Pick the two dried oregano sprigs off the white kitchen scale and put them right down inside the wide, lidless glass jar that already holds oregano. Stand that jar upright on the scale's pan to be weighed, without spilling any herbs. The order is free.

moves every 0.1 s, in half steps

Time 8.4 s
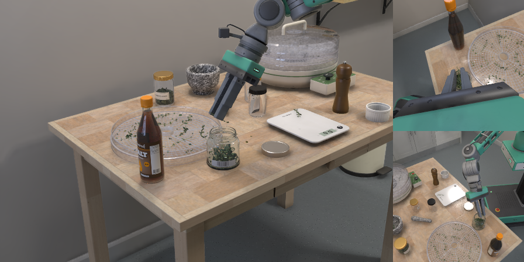C525 R507623534451584475454500589014e602527500

R506550500
R504546501
R507540503
R509534505501500498500
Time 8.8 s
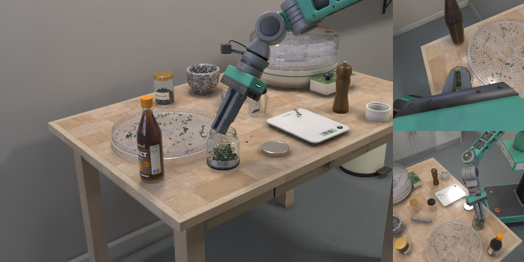C525 R508633534452584475454500589014e601531502

R509530505504500495500
R506528502505500491500
R502522501510500485500
R499520502513500477500
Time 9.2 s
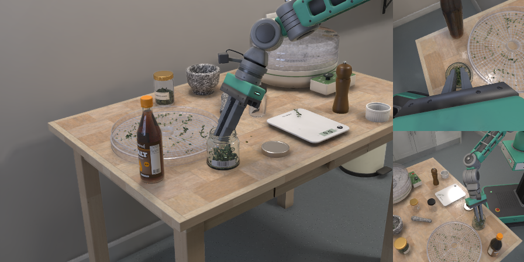C525 R509638535457587478454500589014e599533501

R497514501514500473500
R498514499514500473500
R501508498513500477500
R501506498509502482507
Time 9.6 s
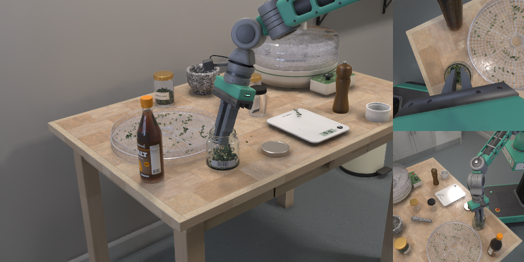C525 R509641535474596487454500589014e594534496

R500502500506502489500
R500502500
hold
hold
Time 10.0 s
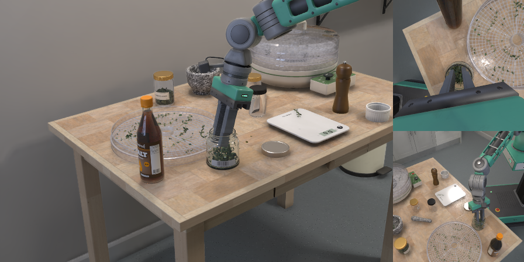C525 R509641535477597489455500589021e592535495

R500500500
hold
hold
hold
